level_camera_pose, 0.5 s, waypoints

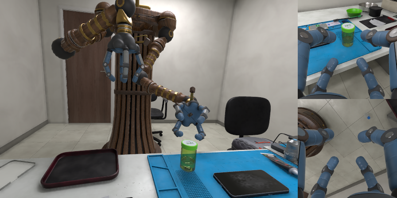R -110 23 609, -1 100 0, -96 -1 -28, 71, tips 0 -49 179, 42 0 179, 0 42 179, -42 0 179. L 163 186 490, -26 14 -95, -71 -70 9, 73, tips 0 48 179, 43 0 179, 0 -44 179, -43 0 179. Camera 271, 1 18 98, 100 -6 0
R472506402499600500404499472071t500500500i500500500m500500500r500500500 L541547373474514405429430509073t500500500i500500500m500500500r500500500

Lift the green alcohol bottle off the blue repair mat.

R473506403500600499403500477059t500508499i497500499m500497499r503500499 L540546372474514405429430509064t500493500i498500500m500502500r502500500
